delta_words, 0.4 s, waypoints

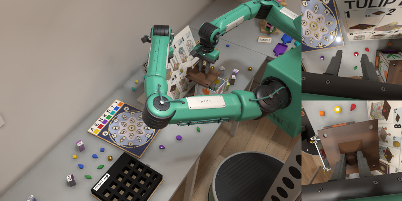R 248 954 1100, 1 100 0, -79 1 61, 23. L 37 914 1033, 0 100 -1, 77 1 64, 40. Base. Camera 1176, -1 73 68, 100 1 0

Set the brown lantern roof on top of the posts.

R right 39 down 3 near 14 tipaway 0 close 23 L right 0 B500500500
